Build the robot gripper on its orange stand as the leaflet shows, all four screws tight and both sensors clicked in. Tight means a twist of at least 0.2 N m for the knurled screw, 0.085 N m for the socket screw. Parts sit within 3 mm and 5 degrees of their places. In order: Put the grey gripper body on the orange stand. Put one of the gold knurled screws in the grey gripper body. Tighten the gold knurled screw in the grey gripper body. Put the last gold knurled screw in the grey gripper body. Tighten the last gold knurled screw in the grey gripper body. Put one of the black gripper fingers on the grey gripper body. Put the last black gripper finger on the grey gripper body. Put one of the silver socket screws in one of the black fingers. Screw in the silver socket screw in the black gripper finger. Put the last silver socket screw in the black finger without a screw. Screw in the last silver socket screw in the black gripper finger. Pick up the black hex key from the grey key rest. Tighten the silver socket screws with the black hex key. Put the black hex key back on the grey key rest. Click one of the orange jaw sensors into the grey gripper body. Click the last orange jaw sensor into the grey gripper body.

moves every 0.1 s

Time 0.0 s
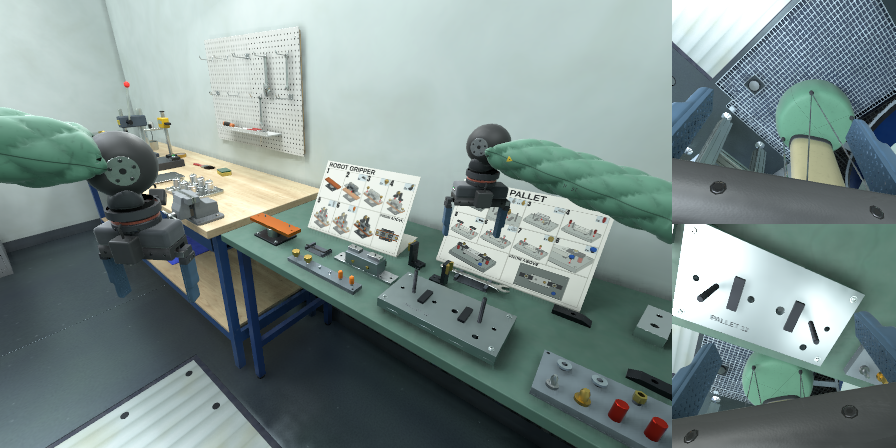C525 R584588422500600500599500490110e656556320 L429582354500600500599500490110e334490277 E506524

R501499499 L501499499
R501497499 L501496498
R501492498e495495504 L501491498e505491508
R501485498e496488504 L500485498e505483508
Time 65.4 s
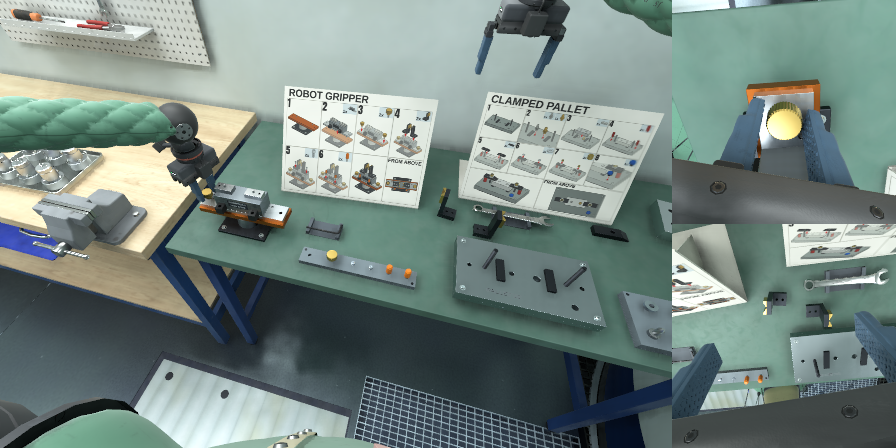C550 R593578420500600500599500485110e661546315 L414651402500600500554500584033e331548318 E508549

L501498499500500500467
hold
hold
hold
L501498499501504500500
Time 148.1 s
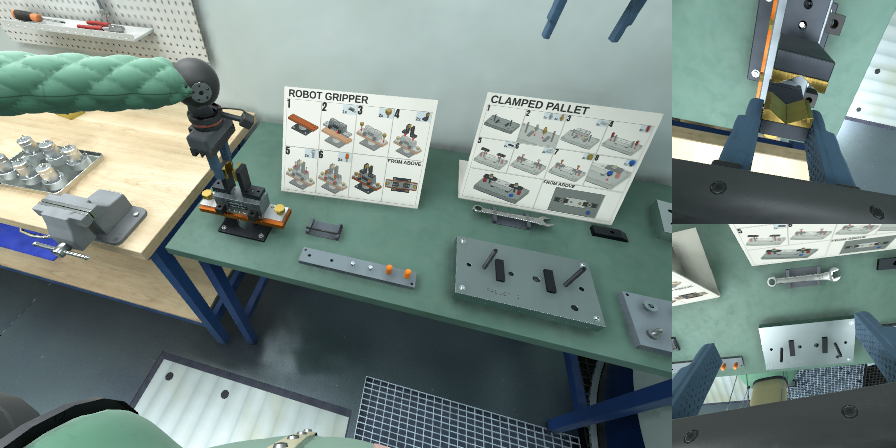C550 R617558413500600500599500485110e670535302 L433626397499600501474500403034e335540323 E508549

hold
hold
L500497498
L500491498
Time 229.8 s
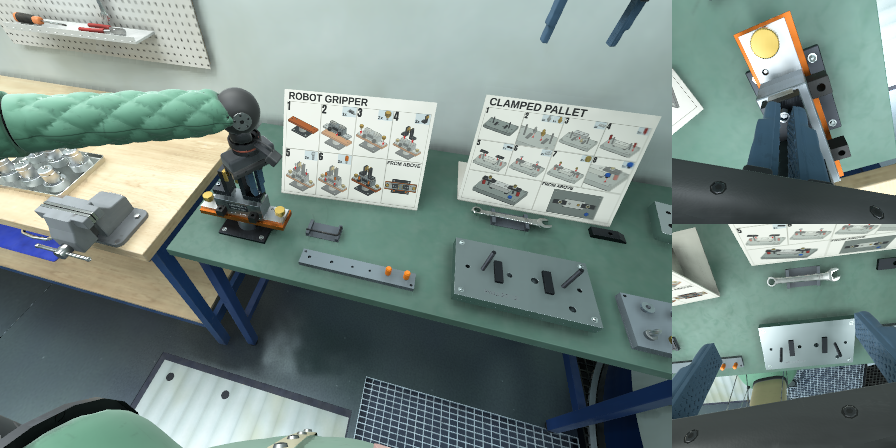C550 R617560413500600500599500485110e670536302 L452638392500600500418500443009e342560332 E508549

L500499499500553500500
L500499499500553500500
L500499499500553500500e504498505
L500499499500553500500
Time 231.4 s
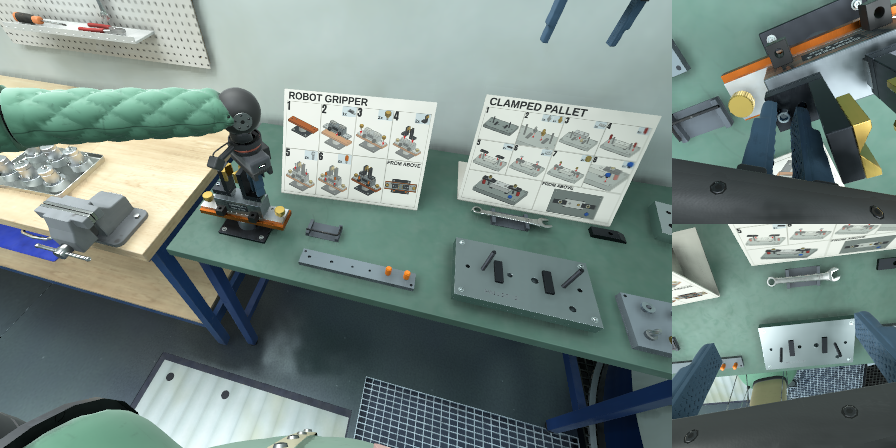C550 R617560413500600500599500485110e670536302 L452638392499600500435500576014e343557333 E508549

L500498499500478500500
L500498499501458500500
L500499498501449500500e504504504
L500499498500447500500
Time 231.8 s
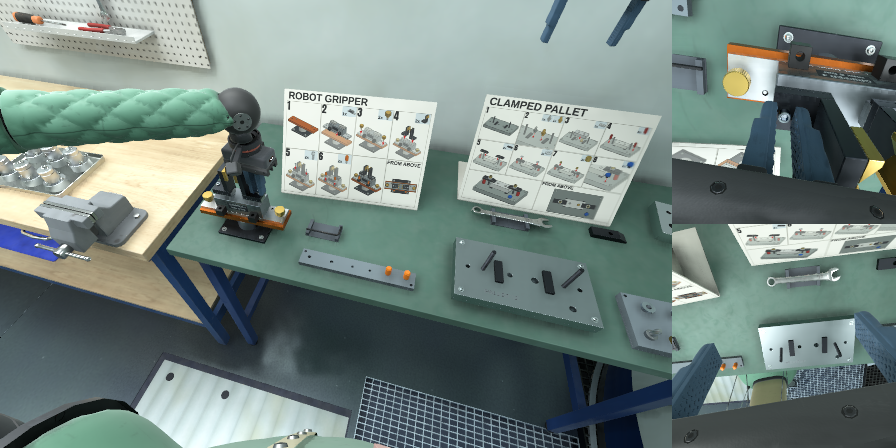C550 R617560413500600500599500485110e670535302 L452638392500600500403500525014e343558332 E508549

L500498499500447500500
L500498499500447500500e505503505
L500499499500448500500
L500499499500448500500
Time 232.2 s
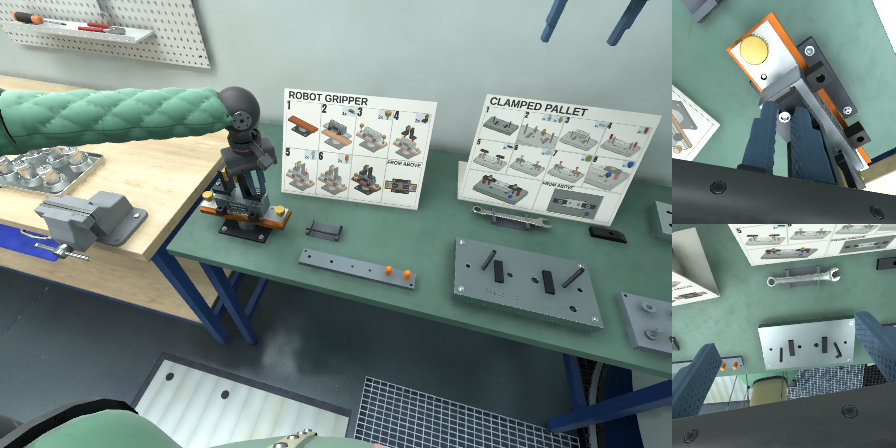C550 R617559413500600500599500485110e670535302 L452638392500600500415500447014e343559332 E508549

L500499499500447500500
L500499499500448500500e505503505
L500499499500447500500
L500498499500447500500
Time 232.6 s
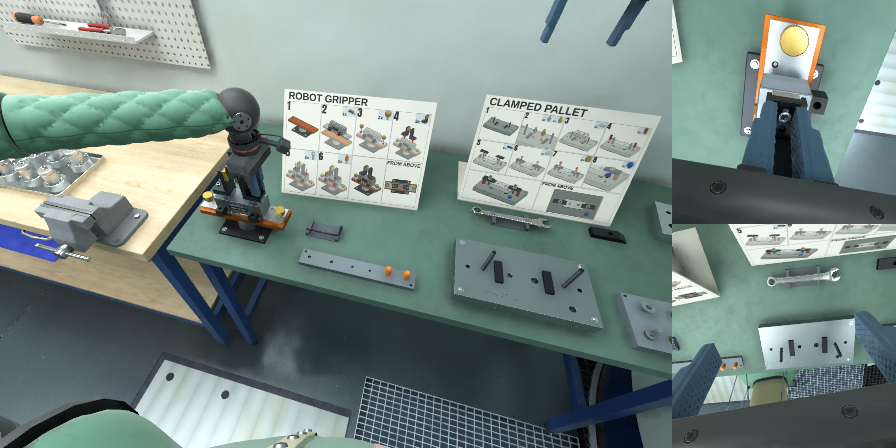C550 R617560413500600500599500485110e670536302 L452638392500600500478500402014e342561332 E508549

L500499498500447500500
L500499498500448500500e504504504
L500498499500447500500
L500498499500448500500
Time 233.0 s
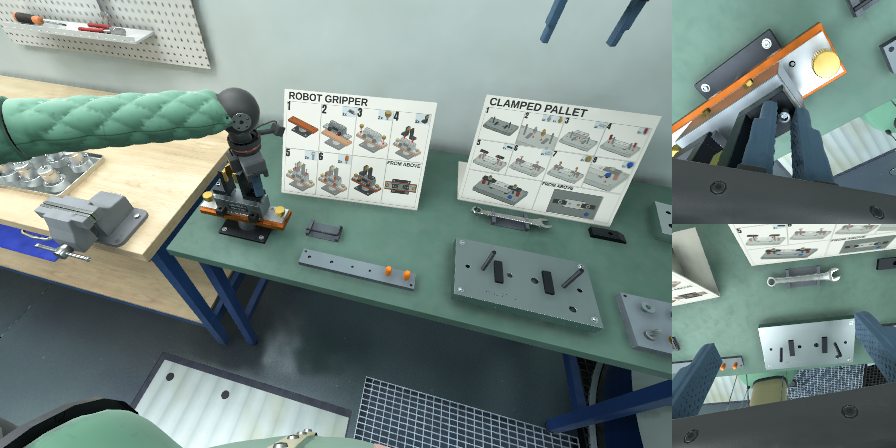C550 R617560413500600500599500485110e670536302 L452638392500600500554500416014e342563331 E508549

L500499499500448500500e505504505
L500499499500447500500
L500498499500447500500
L500499499500448500500
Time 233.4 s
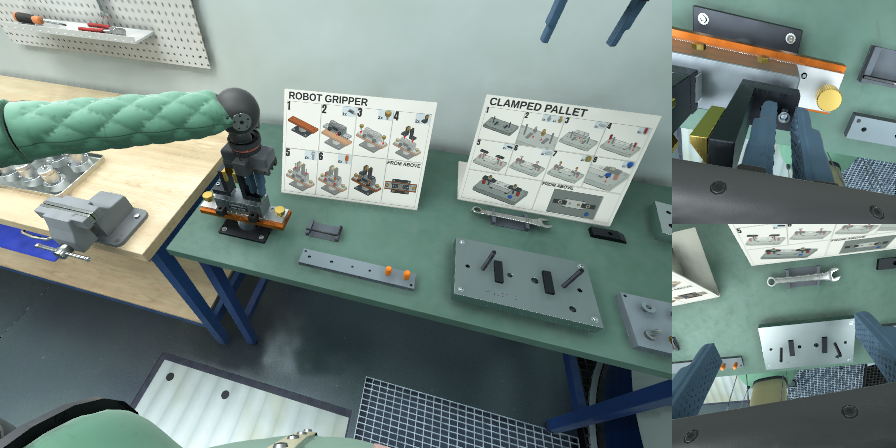C550 R617560413500600500599500485110e670536302 L452638392500600500598500480014e342564331 E508549

L500498499500448500500e505504505
L500499499500447500500
L500498499500448500500
L500499499500447500500e506506505
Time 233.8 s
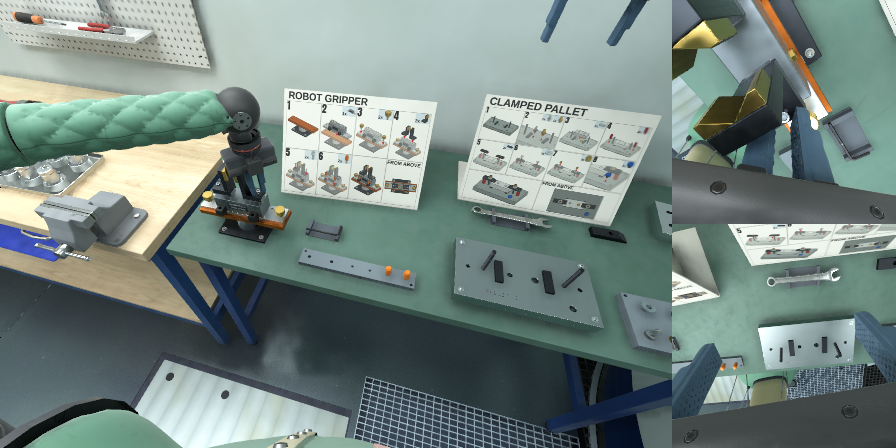C550 R617560413500600500599500485110e670535302 L452638392500600500583500556014e342566331 E508549

L500499499500448500500
L500499499500451500500
L500499498500469500500
L500498498500488500500
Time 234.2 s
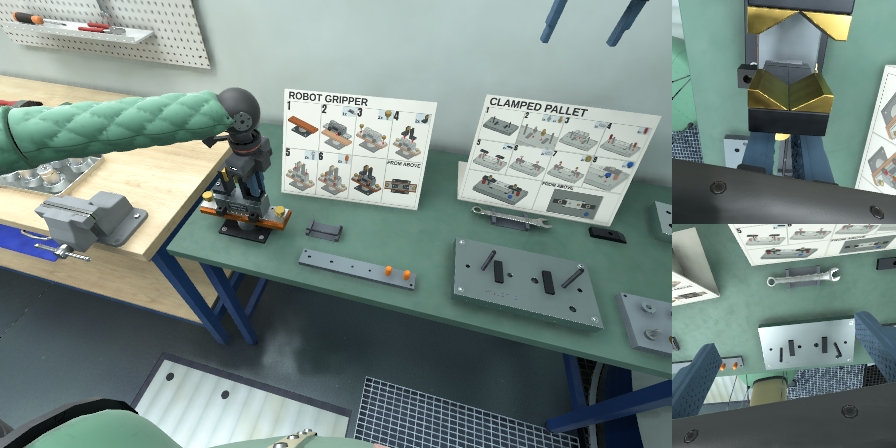C550 R617560413500600500599500485110e670536302 L452638392500600500539500592014e342568331 E508549

L500498499
L500499499501501500487
hold
L500498499500500500500
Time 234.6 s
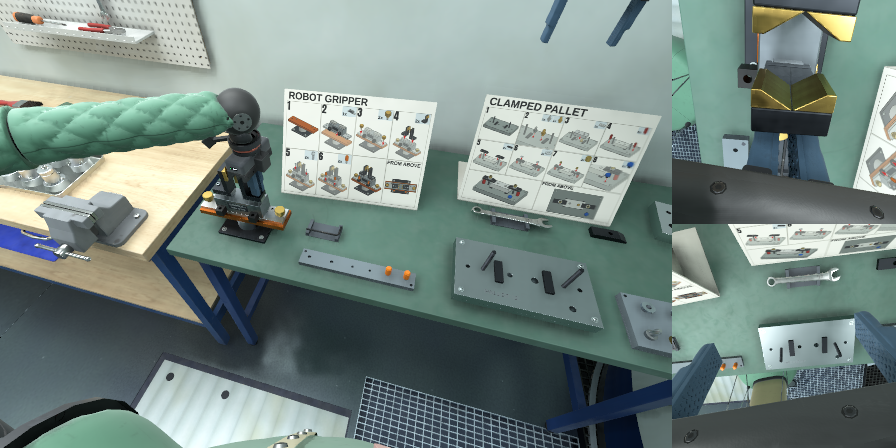C550 R617560413500600500599500485110e670536302 L452638392500600500539500592009e342568330 E508549

hold
L500498499500504500500
L500498499500522500500e505497506
L500498499500542500500
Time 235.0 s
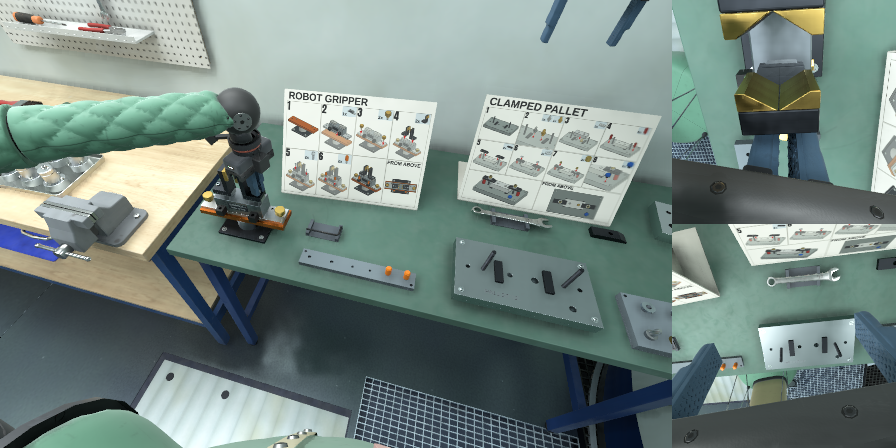C550 R617560413500600500599500485110e670536302 L452638392500600500558500581009e342567331 E508549

L500498499500550500500
L500498499500553500500e505497506
L500498499500553500500
L500498499500553500500
